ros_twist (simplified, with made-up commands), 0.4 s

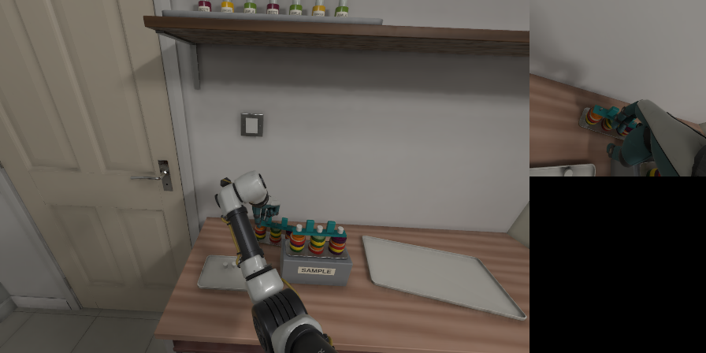R 615 -364 152, 0 0 -100, 53 -85 0, 26, tips 15 26 124, 24 67 125, 6 67 125, -10 40 65, -22 39 58. Base. Camera 112 -51 622, 76 -48 -44, -52 -86 4

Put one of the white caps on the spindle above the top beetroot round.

twist: {linear: {x: -0.012, y: 0.194, z: -0.112}, angular: {x: 0.01, y: 0.01, z: -0.38}}
gripper: {position: 0.025}
thumb: {thumb_x: 0.000, thumb_y: 0.000, thumb_z: 0.000}
index: {index_x: 0.000, index_y: 0.000, index_z: 0.000}
middle: {middle_x: 0.000, middle_y: 0.000, middle_z: 0.000}
ring: {ring_x: 0.000, ring_y: 0.000, ring_z: 0.000}
little: {little_x: 0.000, little_y: 0.000, little_z: 0.003}
cmd_vel: {linear: {x: 0.000, y: 0.000}, angular: {z: 0.000}}
